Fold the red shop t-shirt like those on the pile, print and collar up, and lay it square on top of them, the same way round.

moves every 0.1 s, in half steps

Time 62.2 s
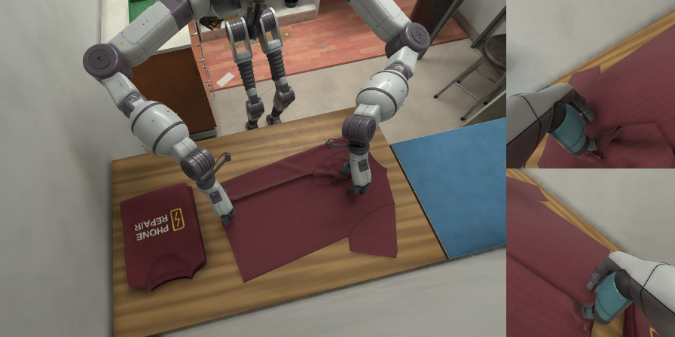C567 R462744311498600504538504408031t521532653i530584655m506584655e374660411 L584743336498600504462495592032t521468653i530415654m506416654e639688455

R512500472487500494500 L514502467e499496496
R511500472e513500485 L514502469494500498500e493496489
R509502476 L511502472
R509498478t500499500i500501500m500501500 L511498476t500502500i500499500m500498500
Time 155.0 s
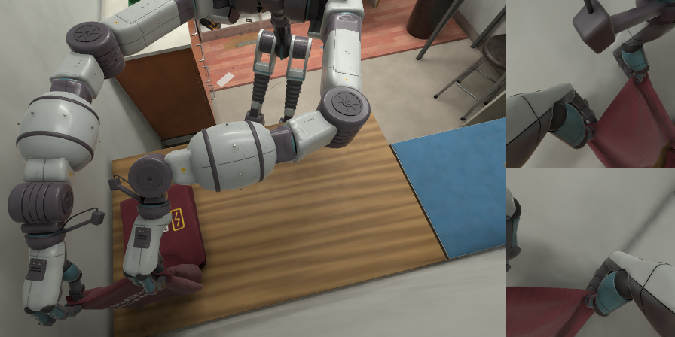C567 R390664238496594466490466407000t521551652i528572654m506570653e387629395 L436664253498594466507534594001t519451652i532430654m506429655e547636338

R502516521500496500500 L502516521500498500500e513502499
R505516522499496498500 L502514521e508500499
R503514523499496498500 L505514522500498500500e510504498
R503514523500496500500 L505514522e510506498
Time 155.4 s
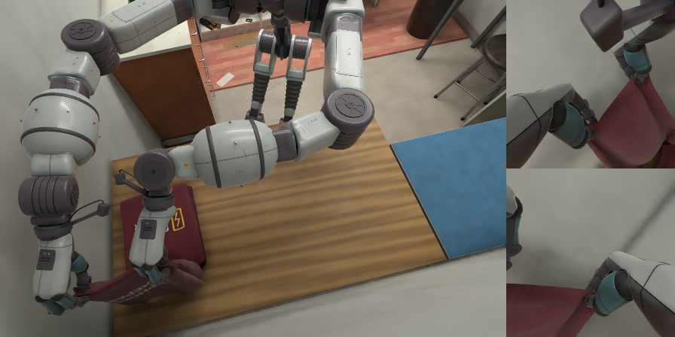C567 R390668243497594465492465407000t521551652i528572654m506570653e381630399 L437667258498594465505535594001t519451652i532430654m506429655e549637338

R505514522500496500500 L504514520500498500500
R504514520 L504514520
R500516522500498500500 L502516521500498500500
R502514521 L500514522
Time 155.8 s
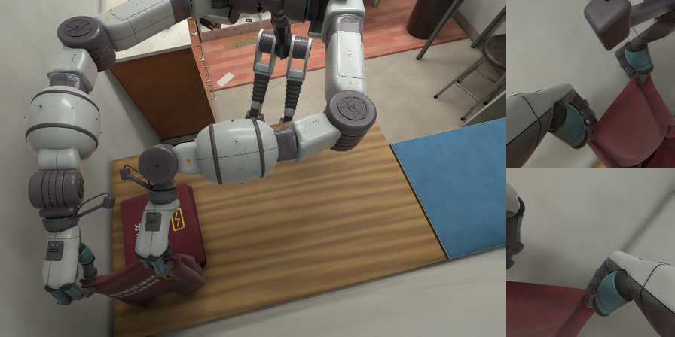C567 R391671247497594465494465407000t521551652i528572654m506570653e377631404 L437670262498594465504535594001t519451652i532430654m506429655e551639338

R497514520499498498500 L498514522499498498500
R497514519 L497514519
R498510512500498500500 L496510512
hold
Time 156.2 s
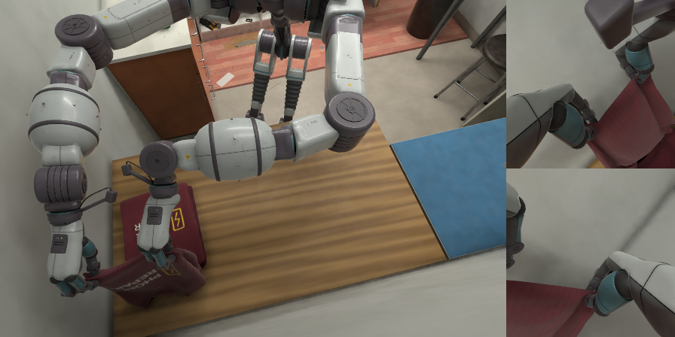C567 R390673251498593464495464407000t521551652i528572654m506570653e373632407 L436673266499593464504536593001t519451652i532430654m506429655e551640338

L502500499
hold
hold
hold
L498498501
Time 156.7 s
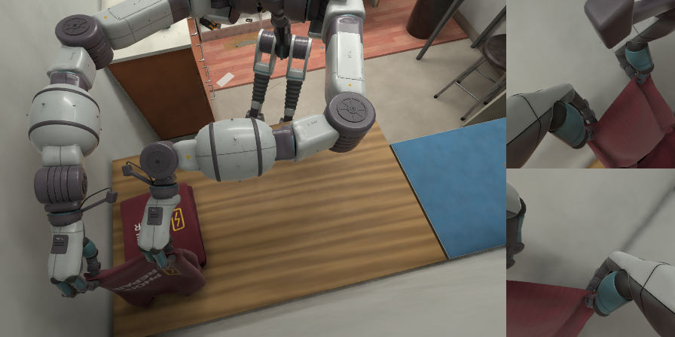C567 R391673251498593464495464407000t521551652i528572654m506570653e374632407 L437673265499594465504535593001t519451652i532430654m506429655e551640338

L498498501498500501500
hold
hold
hold
hold
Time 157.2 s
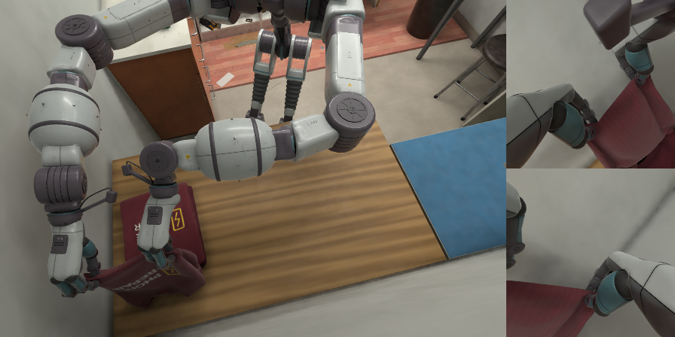C567 R391673251498593464495464407000t521551652i528572654m506570653e374632407 L436672265499593464504536593001t519451652i532430654m506429655e551640338

hold
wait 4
R494512513e490496513 L497510514500498500500
R492524527498498501500 L492522527
R487528533 L487530533500498500500e494510500
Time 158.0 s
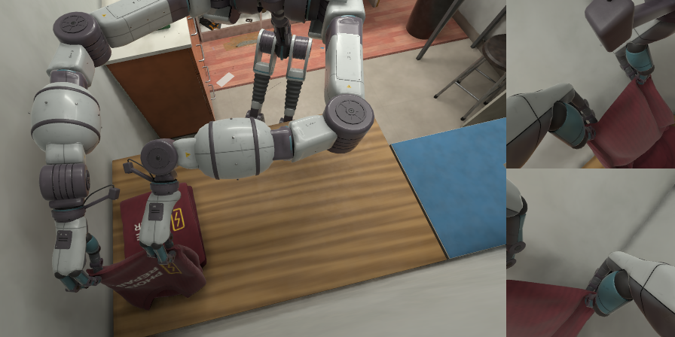C567 R390677254498593464496464407000t521551652i528572654m506570653e371632410 L436676269499593464503536593001t519451652i532430654m506429655e550641338

R486528534 L487528533498498501500e494508500
R489528532499498498500 L489526532498496501500
R491530532 L491528532
R489532532 L491532532
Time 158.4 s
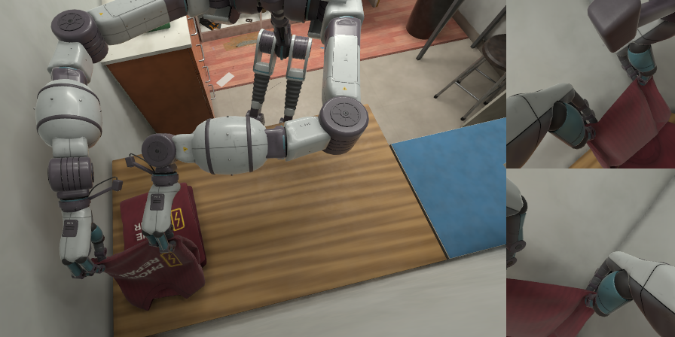C567 R387683261499593463497463407000t521551652i528572654m506570653e366635417 L433682276499593463501537593001t519451652i532430654m506429655e549644338

R489530530 L491530532499498498500
R489528530 L489530530
R489530532498500501500 L487528531
R487530531 L489530530e490510502
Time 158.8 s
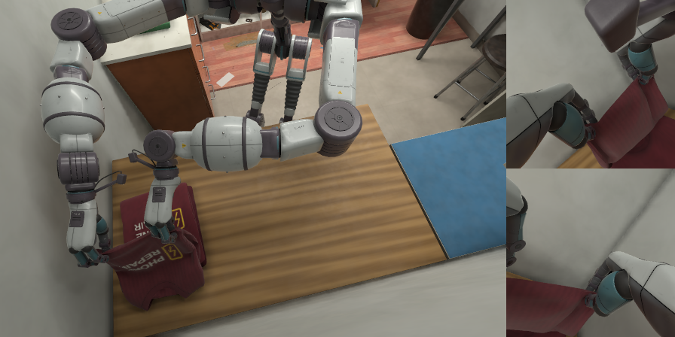C567 R385690268498593462497462408000t521550652i528572654m506570653e361638423 L431689283500593462500538593001t519451652i532430654m506429655e547648338

R490530530 L489530532e490508502
R489528530499498498500 L489528532
R489530530 L489530530500500500500
R487532531 L488530529497500499500t507467485
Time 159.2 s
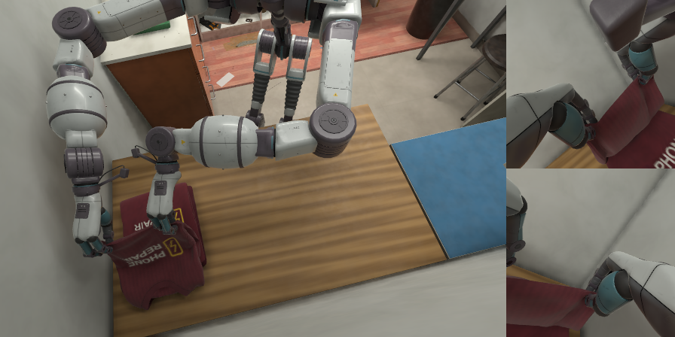C567 R382695274499592462497462408000t521550652i528572654m506570653e357642429 L428694289500593462500538593001t519451652i532430654m506429655e544651339

R488532529498500501500 L488530529
R486530529 L489530530
R489530530 L487530531498500501500e484512504
R489528530 L486528529i496523489
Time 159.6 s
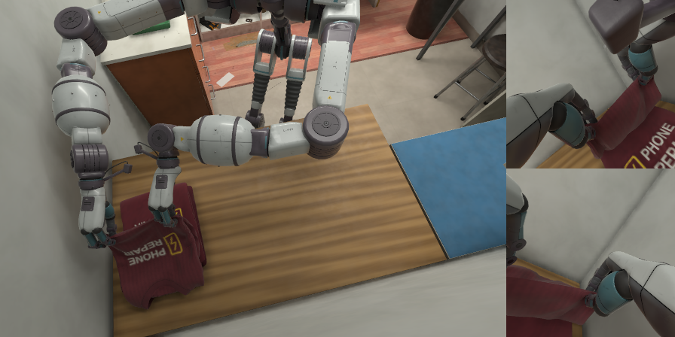C567 R379703281498592461497461408000t521550652i528572654m506570653e354645436 L425702296500592460500540592001t519451652i532430654m506429655e541655340

R490526528497500499500 L490526528
R491518516 L494518517i500524489
hold
R500500500 L500500500
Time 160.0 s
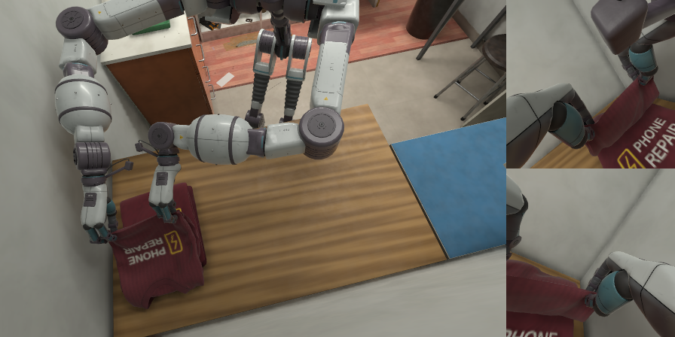C567 R378706284499591459497459409000t521550652i528572654m506570653e352648439 L424705299500592460500540592001t516451652i525430654m506429655e539657340

hold
Li504524490
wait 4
R501502502 L499502503
R494512513 L494512513498500501500
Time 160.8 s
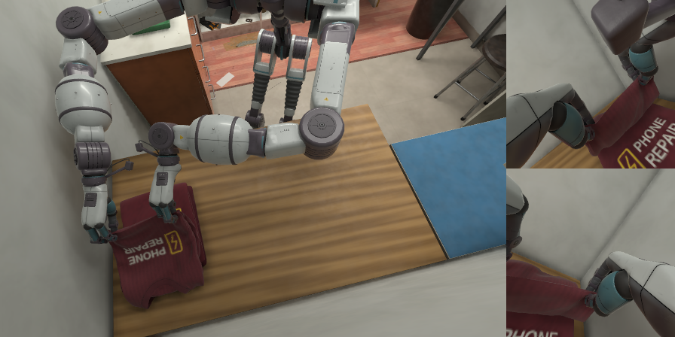C567 R378706284499591460497460409000t521550652i528572654m506570653e352648440 L424705299500592461500539592001t516451652i525430654m506429655e539657340

R489524526 L491524525
R487530531 L489528532497500499500
R489528530498500501500 L487528533
R489528530 L489528532e483514507
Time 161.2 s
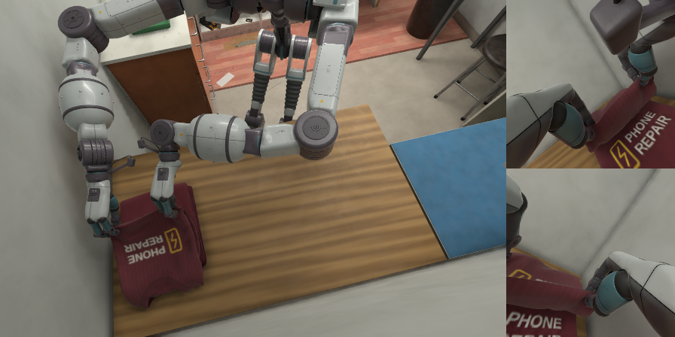C567 R376712290498591459497459409000t521550652i528572654m506570653e350651445 L421710305500591459500541591001t516451652i525430654m506429655e536661341

R489528532497500499500 L489528532498500501500e483512507
R489528532 L489526530e481514507
R487530533 L489530532e481518507
R489528532498500501500 L489528532497500499500e481518507
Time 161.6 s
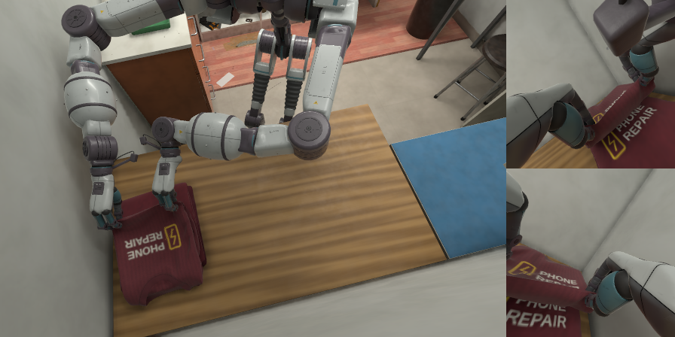C567 R373718297499591458497458409000t521550652i528572654m506570653e348655452 L419717312500591458500542591001t516451652i525430654m506429655e533664343

R489528532 L489528532e482520509
R489528532497500499500 L490528534e480518510
R490524530 L491526532498498501500e482514509
R493518520 L493518520e490512506
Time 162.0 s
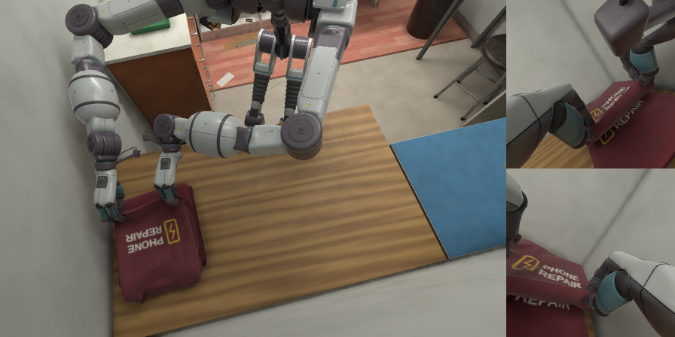C567 R371723303499590457497457410000t521550652i528571654m506570653e347659459 L417722318500590457500543590001t516451652i525430654m506429655e529668345

hold
hold
hold
hold
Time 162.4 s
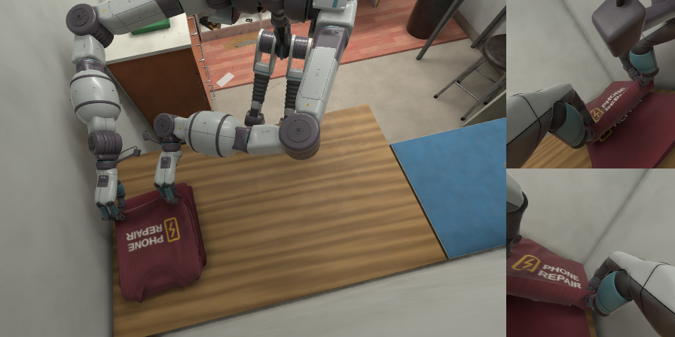C567 R371724305499590457497457410000t521550652i528571654m506570653e347659460 L417724319500590456500544590001t516451652i525430654m506429655e528669345

hold
hold
hold
hold
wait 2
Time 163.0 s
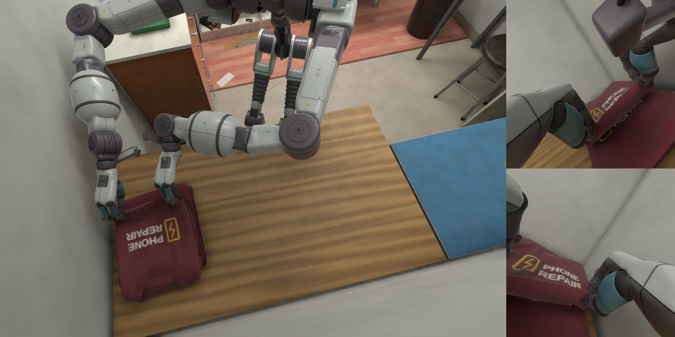C567 R371724305499590457497457410000t521550652i528571654m506570653e347659460 L416724319500590456500544590001t516451652i525430654m506429655e528669345

R497508510498500501500 L497508510497500499500
R497516519496500501500 L495516519496500500500
R494520524496500500500 L493520526
R494518522496500500500 L493518526496500500500
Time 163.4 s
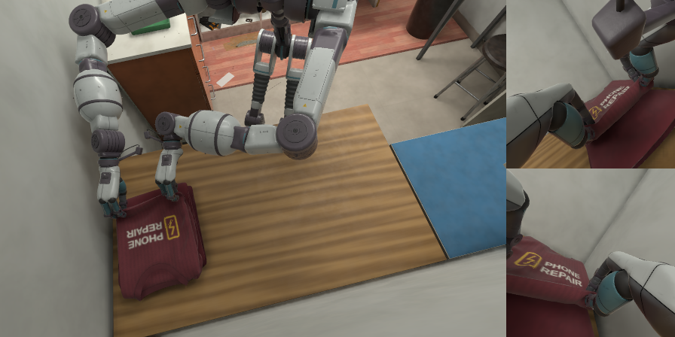C567 R370728308498589454497454411000t521550652i528571654m506570653e346662463 L415727323500589454500546589001t516451652i525430654m506429655e526671346

R494520524496500500500e499530530 L495520526496500500500
R494522524496500500500e501538534 L494520524496500500500
R493522525496500500500e502534532 L494520522
R494518522496500500500e502526527 L494518522496500500500
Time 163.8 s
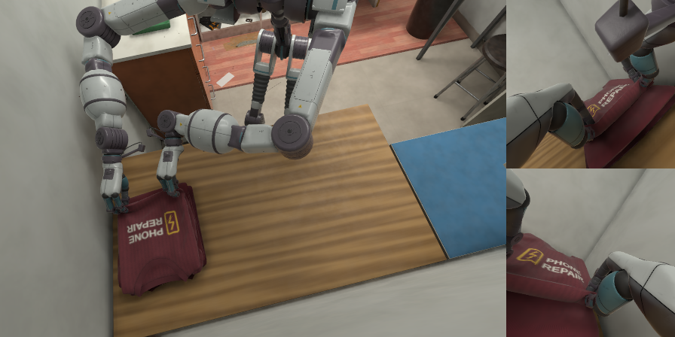C567 R368732313498588452497452413000t521550652i528571654m506570653e346668470 L414731328500588452500548588001t516451652i525430654m506429655e523674348

R495516519496500500500e502524527 L496516521
R496514517e503522523 L497514519498500501500
R496510510e503516512 L498510512
Re500504506
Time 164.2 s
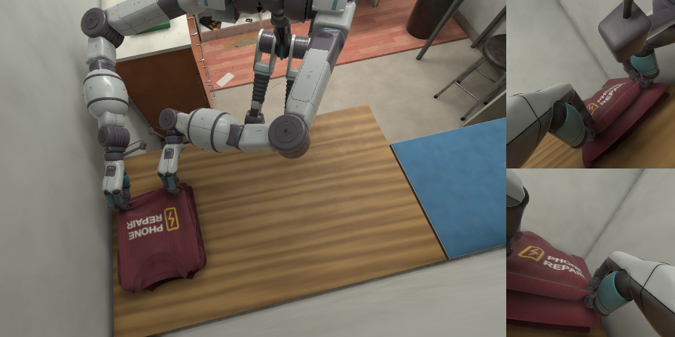C567 R368734316499587450497450413000t521550652i528571654m506570654e347673474 L413733331500587450500550587001t516451652i525430654m506429655e521676350

hold
R500500500
hold
hold
L500500500
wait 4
R500500500t504530487i501477491m500490496 Lt509469486i504523490m500513494
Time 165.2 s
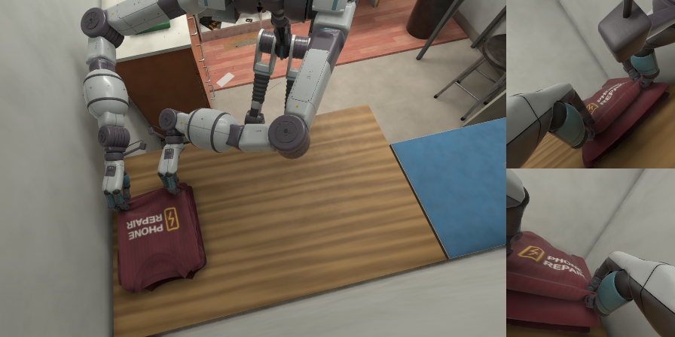C567 R368734316499587450497450413000t521550652i528571654m506570654e347672474 L414733331500587450500550587001t516451652i525430654m506429655e521676350

Rt502517494i502486495m500495498 L500498500t507481493i504515494m500508496
R500498500t501500500i502497499m500501500e501510504 Lt505499500i502502499m500500499
Rt500492501i501502500m500503500 Lt502506501i499496500m500497500
R500500500t499492501m500503500 Lt503507501m500497500
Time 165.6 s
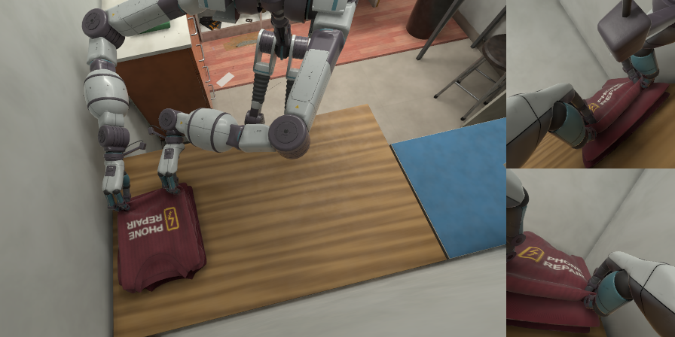C567 R368734316499587450497450413005t522547653i530572655m506572654e347674475 L414733331500587450500550587005t520453652i530429655m506428655e521676349

R500498500498500501500t499493501i500502500m500503500 Lt502506501i500497500
Rt500497500m500501500
Ri500501500m500501500 L500500500t500502500i500498500m500498500
R499498498t500499500i500503500m500502500 L500498500i500498500m500498500
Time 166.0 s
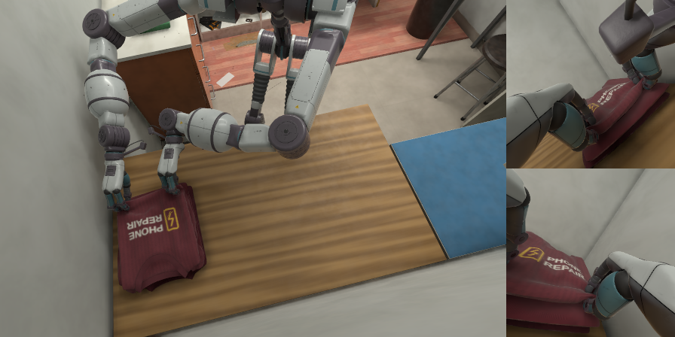C567 R368734316498586450497450414013t521541653i530574655m506574654e347674475 L414733331500587450500550587013t522459653i530426654m506426655e521676349

R499498498t500499500i500502500e503506501 Li500499500
Rt500496500i500504500m500504500e503508501 L500498500t500503500i500496500m500496500
R501498502t500499500i500501500m500502500 L500498500t500502500i500498500m500498500
Rt500496500i500504500m500504500e501508504 L500498500t500505500i500495500m500496500
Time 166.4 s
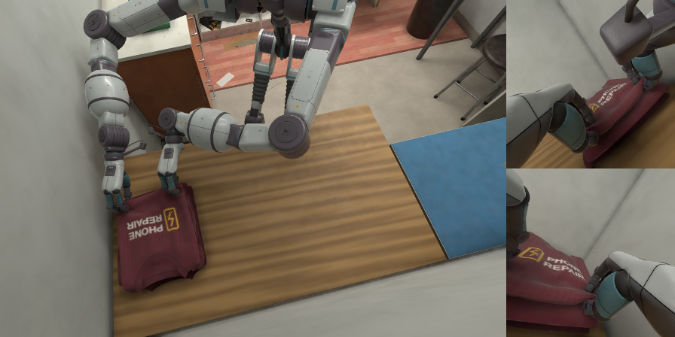C567 R368734316498587450497450413019t521538653i530577655m506578654e347675475 L414733331500587450500550587019t522462653i530422654m506422655e521676349

R499496498t500496500i500504500m500504500 Li500496500m500496500
L500498500
hold
Lt500501500
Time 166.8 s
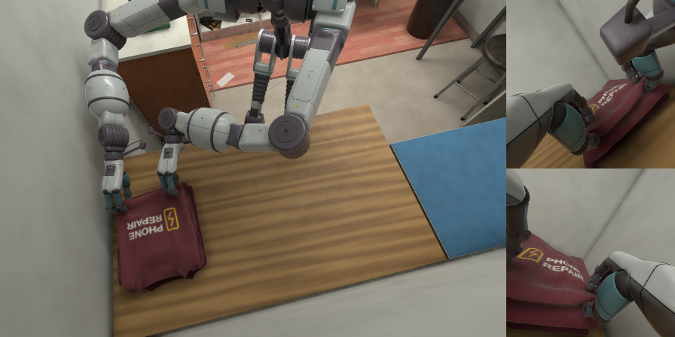C567 R368733316498586450497450414026t521535653i530581655m506581654e347676476 L413732331500587450500550587026t522465653i530418654m505418655e521676349

Rt501499500i500501500m500501500 Lt500502500i500499500m500499500
R501498502t501497500i500503500m500503500e501508504 Lt500503500i500497500m500497500
Re503512507 L500498500
R500500504t500498500 L499498503
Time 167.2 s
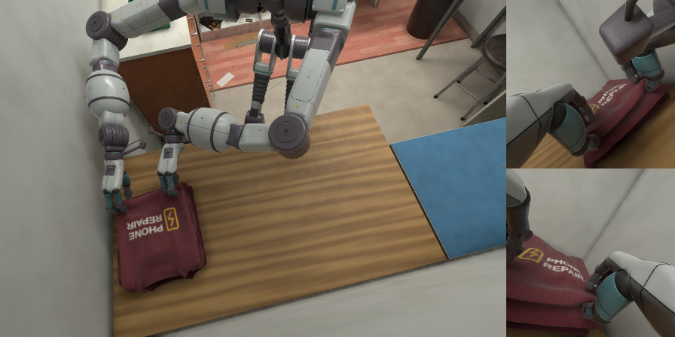C567 R368733316498586450497450414032t522532653i530584655m506584654e348677476 L413732331500587450500550587032t521468653i530416654m505416655e521676349

R497498508e501506508 L497500508
R496500512e501508513 L497502514
R495502515e500506517 L494502517
R492502518e501504519 L493502520
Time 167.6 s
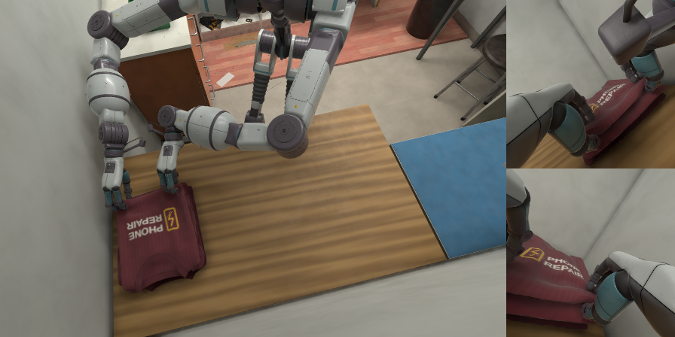C567 R367733319498586450497450414032t522532653i530584655m506585654e348678479 L412732334500587450500550587032t521468653i530415654m505415655e520676350

R491502521e500502522 L494502522e491516510
R494502522e500502522 L492502523e494526511
R496504521e500502522 L494502522e494528511
R494500522e500500522 L493500520e494526511
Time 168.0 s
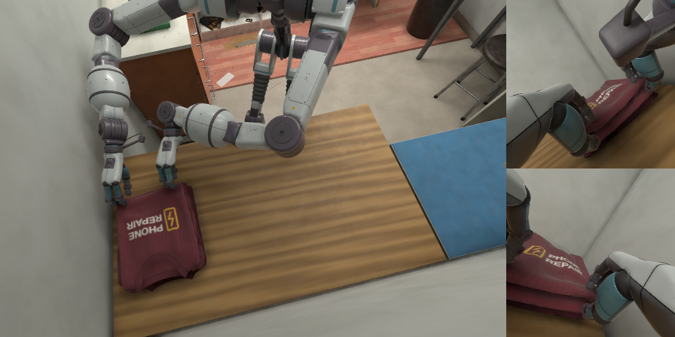C567 R365734324498586450497450414032t522532653i530584655m506585654e348679484 L411733339500587451500549587032t521468653i530415654m505415655e518681352

R492498523e498496522 L493500520e494524511
R491496521 L493494520e494522511
R495490519t500498500i500502500m500502500 L493490520t500502500i500499500m500499500e494520511
R496484517502500499500t500497500 L494484517t500503500i500498500m500498500e495516509
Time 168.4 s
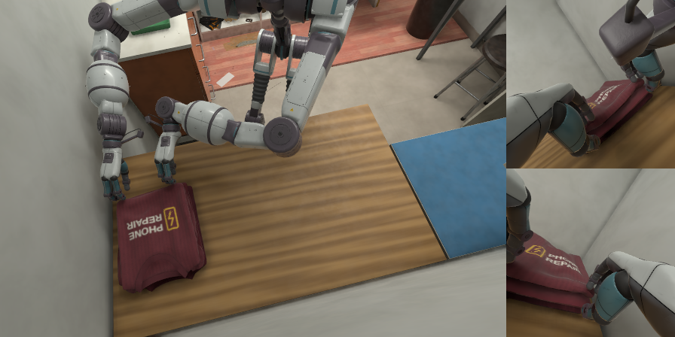C567 R364732329498587450497450414034t521531653i530585655m506586654e347677488 L409731343500587450500550587034t521469653i530415655m505415655e517686355

R494478513t500498500 L494478513502500499500t500502500i500499500m500499500e499514507
R495468509504502500500t500496500i500504500m500503500 L497468508504500499500t500504500i500496500m500496500e498500501
R496460506506502500500t500498500i500502500m500502500 L496458506504500500500t500501500i500498500m500499500e496484495
R497452503506502500500t500496500i500504500m500504500 L497454503504500500500t500504500i500496500m500496500e497478493
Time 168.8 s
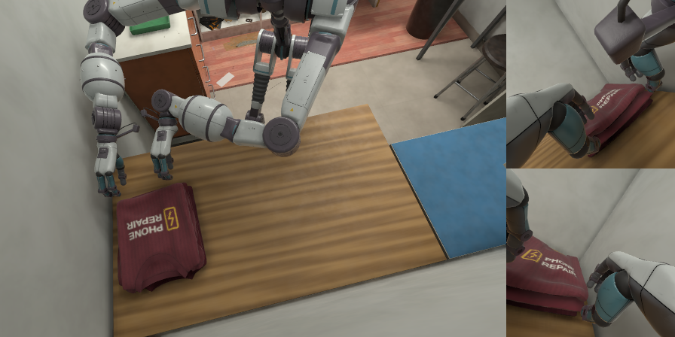C567 R363724330498588453496453412040t521528653i530588655m506588654e346671490 L409723345500588453500547588040t521472653i530412655m505412655e516686355

R499452503506502500500t500499500i500501500m500501500 L497450503506500500500t500501500i500499500m500499500e497476493
R499452503506502500500t500496500i500504500m500504500 L496452501506500500500t500505500i500496500m500496500e496468491
R498454501506502500500t500499500i500501500m500501500 L497454499504500500500t500501500i500499500m500499500e495452487
R497462499504502500500t500495500i500504500m500504500 L499462498504500500500t500504500i500496500m500496500e495452487
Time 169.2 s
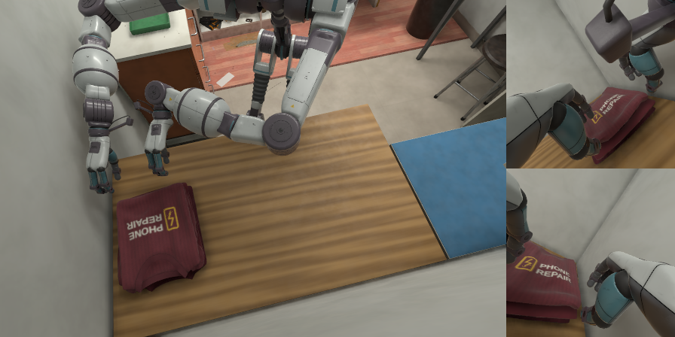C567 R362714331497590457494456410046t521525653i530591655m506591654e345665490 L408713346500590456500544590046t521475653i530409655m505409655e515678353

R499472498504502500500t500494500i500505500m500505500 L499472498t500506500i500495500m500494500e496462489
R500484500m500505500 L500486500502500499500
hold
hold
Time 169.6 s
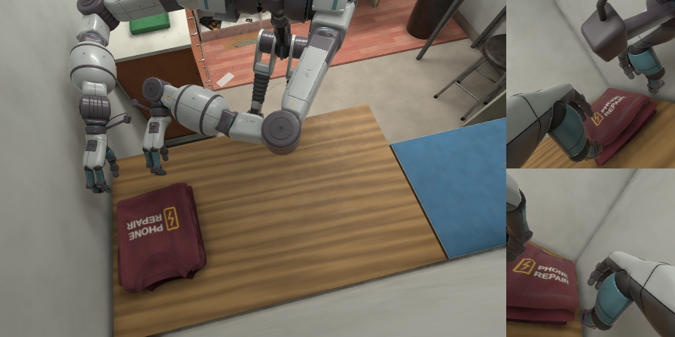C567 R362711331497591458494458410057t521519653i530596655m506597654e344664490 L408710346500590457500543590057t521481653i530404655m505403655e515673351

hold
hold
hold
R502500499
R501500497 L499500498
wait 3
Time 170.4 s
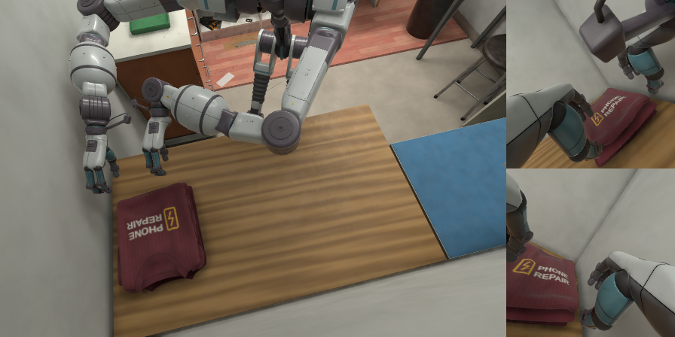C567 R362711331497591458494458410057t521519653i530596655m506597654e344664489 L408711346500591457500543591057t521481653i530404655m505403655e515673351

L517498500500502500500t501502500i500497500m500498500
L532494500502506499500t501501500i500499500m501500500
L544492497502508499500t500504500i500496500m500497500
L551490497500510500500t500501500i500499500m500499500e555490476
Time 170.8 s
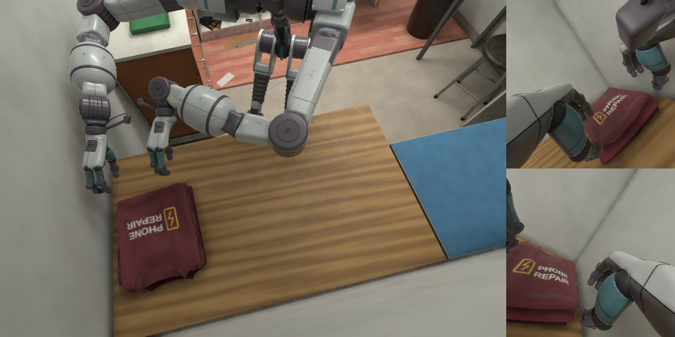C567 R362711331497591458494458410057t521519653i530596655m506597654e344664489 L414709346499591458504542591060t521482653i530402655m506402655e521673349

L554490495500510500500t500504500i500496500m500496500e563488475
L555490493502510499500t500501500i500499500m500499500e568490475
L559492491504512499500t500504500i500496500m500496500e575490476
L565492489502512499500t500501500i500499500m500499500e582490478
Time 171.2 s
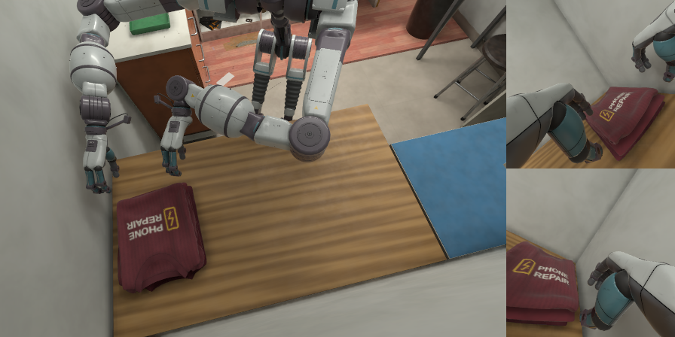C567 R362712331497591458494458410057t521519653i530596655m506597654e344664489 L424708345496591458511542590065t521485653i530399655m506399655e536671343

L569492485502512499500t500504500i500496500m500496500e589488479
L572494482502514499500t500501500i500499500m500499500e597488483
L573492477502514499500t500504500i500496500m500496500e602486487
L574492475502514499500t500501500i500499500m500499500e608484491
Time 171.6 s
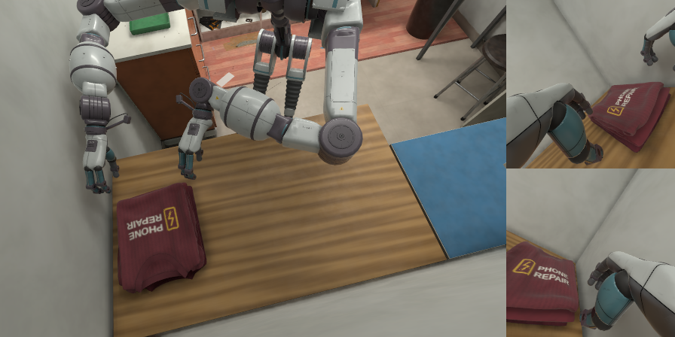C567 R362711331497591458494458410057t521519653i530596655m506597654e344664489 L441706341491591460521541589071t521488653i530396655m506396655e557668340

L575494472503514501500t500504500i500496500m500496500e613482496
L575496468502514499500t500501500i499499500m500499500e617482500
L576496465502514499500t500504500i499496500m500496500e620480508
L576496463502516499500t500501500i500499500m500499500e623482517
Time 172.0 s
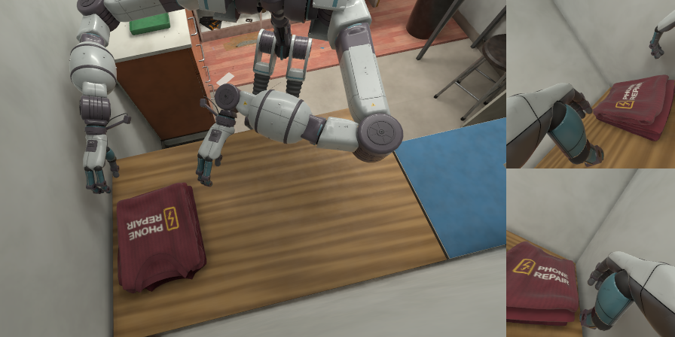C567 R362711331497591458494458410057t521519653i530596655m506597654e344664489 L458705334488592462531540586077t521491653i530393655m506393655e582664340

L576498459503516501500t500505500i500496500m500496500e624482525
L575500457503514501500t500502500i500499500m500499500e622484531
L572500454503514501500t500505500i500496500m500496500e614482536
L569500453502514499500t500501500i500499500m500499500e606480539
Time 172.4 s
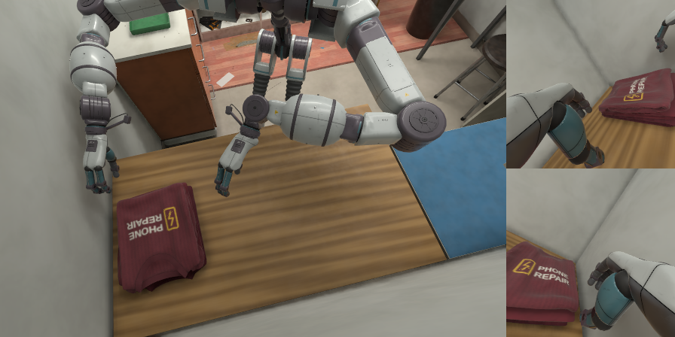C567 R362711331497591458494458410057t521519653i530596655m506597654e344664489 L474704325483592464541539583084t521494653i530390655m506390655e608660346

R500500500 L569502451502514499500t500504500i500496500m500495500e597480543
L566504450503512501500t500501500i500499500m500498500e591484545
L562502451503512501500t500505500i500495500m500495500e578484544
L557504453503512501500t500507500i500493500m500493500e568486541
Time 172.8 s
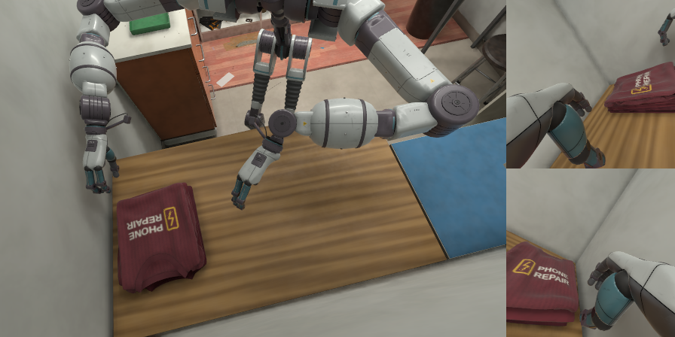C567 R362711331497591458494458410057t521519653i530596655m506597654e344664489 L488705315481593467549538579091t521497653i530387655m506386655e628656356

L552504453501510502500t500510500i500490500m500491500e561486538
L547502457501510502500t500510500i500491500m500490500
L543502461500508500500t501510499i500490499m500490500
L537504468502506499500
